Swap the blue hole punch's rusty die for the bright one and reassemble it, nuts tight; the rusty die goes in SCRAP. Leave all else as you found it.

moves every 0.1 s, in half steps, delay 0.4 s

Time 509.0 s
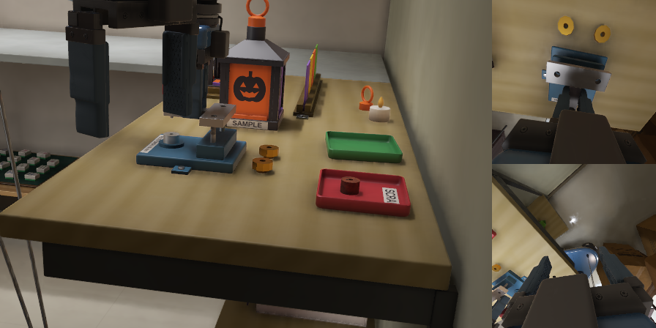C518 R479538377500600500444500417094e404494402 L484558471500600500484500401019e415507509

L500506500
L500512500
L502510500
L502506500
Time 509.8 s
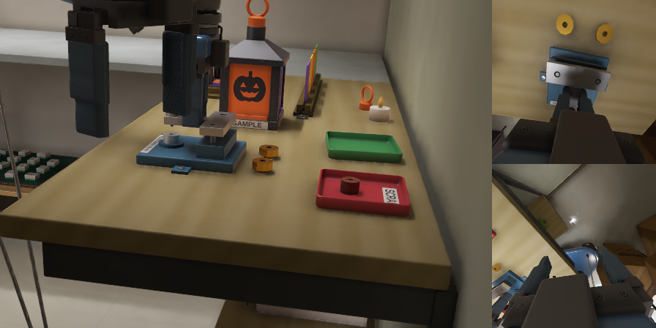C518 R479538377500600500444500417094e404494402 L484561471500600500484500401019e415507509

L498504498
L502504502
L502506502
L500508500
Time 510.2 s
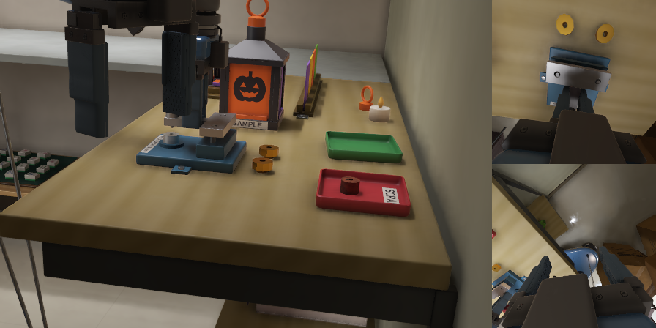C518 R479538377500600500444500417094e404494402 L484562471500600500484500401019e414507510

L500508500
L500506500
hold
hold
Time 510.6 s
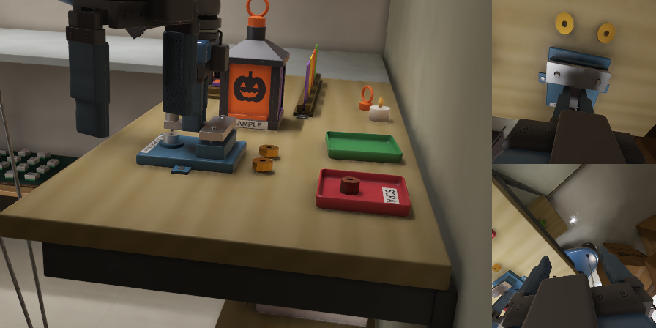C518 R479538377500600500444500417094e404494402 L484563471500600500484500401019e414507509

L500500500500500500517
hold
hold
hold
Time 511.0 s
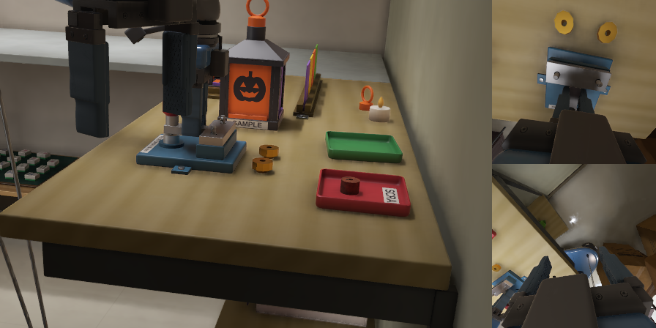C518 R479538377500600500444500417094e404494402 L484565471500600500484500401019e414507510

hold
hold
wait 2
L498482500500488500500
L502468500500470500500
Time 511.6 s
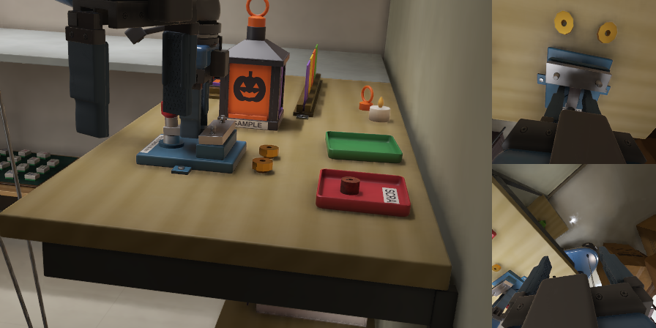C518 R479538377500600500444500417094e404494402 L484565471500600500484500401036e414507510

L517466502500442500500
L534472505500416500506
L545482506500404500500
L549490507500402500500
L551494507500402500500
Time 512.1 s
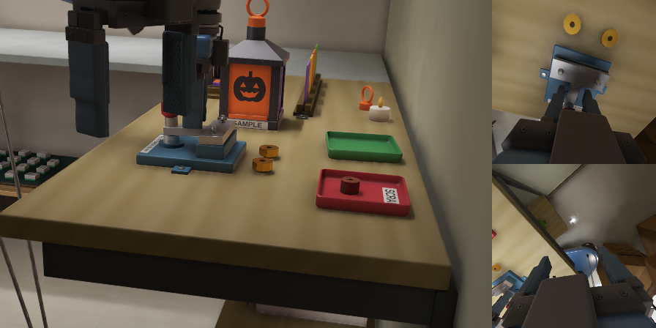C518 R479538377500600500444500417094e404494402 L485560471500600500501500400036e414507509

L551498507500402500500
L551500507500402500500
L549502507500402500500
L549508507500402500500
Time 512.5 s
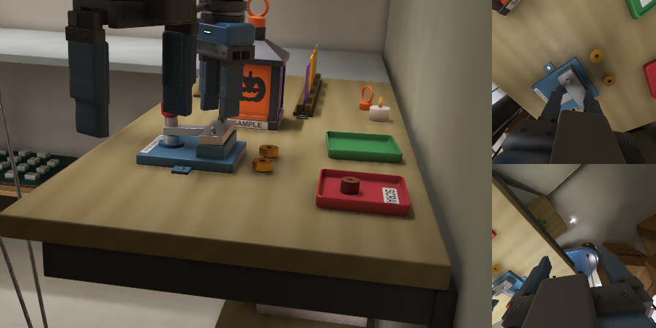C518 R479538377500600500444500417094e404494402 L495557473500600500568500426042e421507506

L546516506502402500500
L534528505502402500500
L521538501500404498500
L508536500500418498500
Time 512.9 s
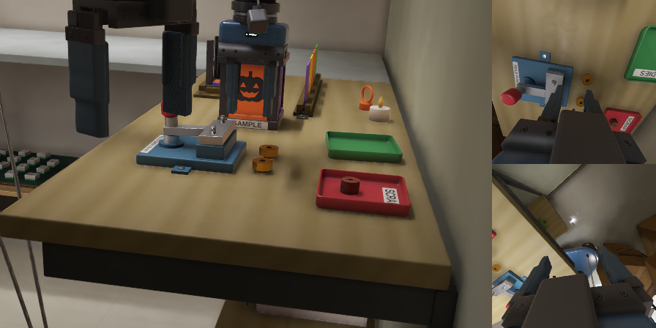C518 R479538377500600500444500417094e404494402 L506557475500600500600500493042e431507503

L502528502500438500500
L498516500500466500500
hold
hold
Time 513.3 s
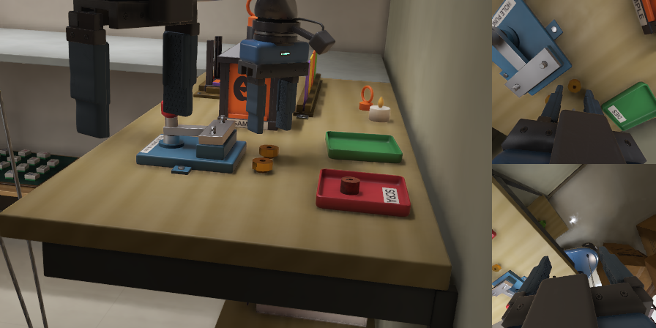C518 R479538377500600500444500417094e404494402 L513564475500600500579500562042e437505501

hold
L500514500
L500528500
L502528500
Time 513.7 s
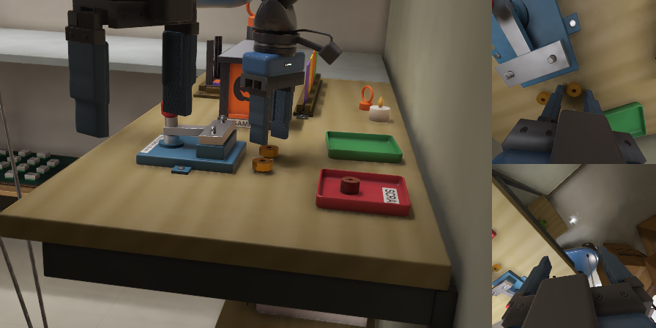C518 R479538377500600500444500417094e404494402 L513567475500600500563500577042e437505501

L502520502
L500510502
hold
L498500500
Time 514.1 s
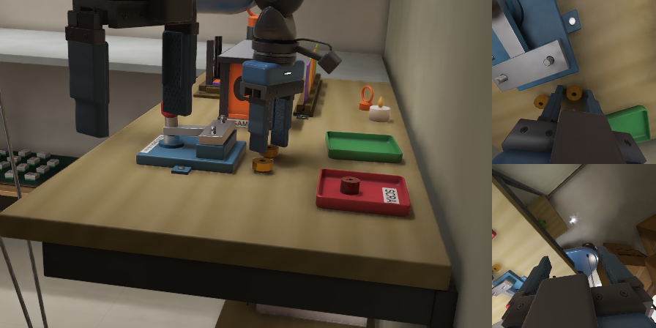C518 R479538377500600500444500417094e404494402 L513571475500600500564500577042e437505501

L500500500500500500483
hold
hold
hold
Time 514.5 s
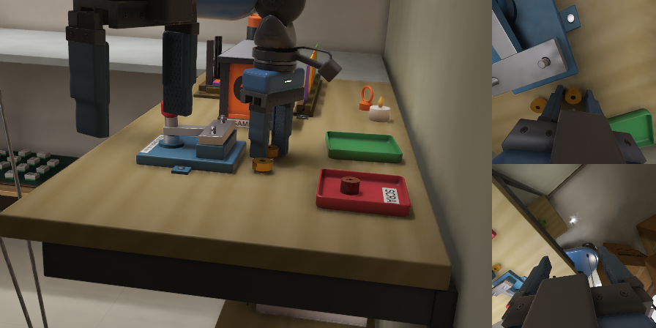C518 R479538377500600500444500417094e404494402 L513573476500600500564500577042e438505501

hold
hold
hold
L498500500500500500496
hold
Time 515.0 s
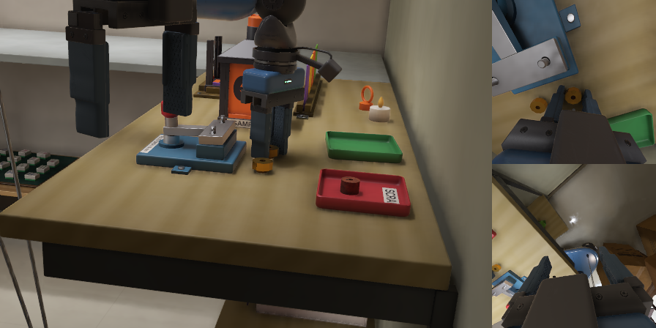C518 R479538377500600500444500417094e404494402 L513573476500600500564500577030e438505501

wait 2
L500482500
L500462500500498500500
L494442499
L482430502500498500500
L458438505500496500500
